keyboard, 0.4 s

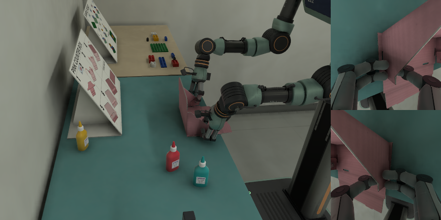R 144 655 1104, -14 88 -46, -21 43 88, 3, tips 0 -16 131, 12 2 126, -12 5 129. L 163 660 904, -25 88 41, -2 -43 90, 3, tips 0 16 130, 12 -3 125, -12 -3 126. Base. Camera 1525, 2 53 85, 100 -3 0

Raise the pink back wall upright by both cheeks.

R> a3 r9 s3 x3 index 0 0 -1 middle 0 -1 -1 L> a4 r8 s2 x3
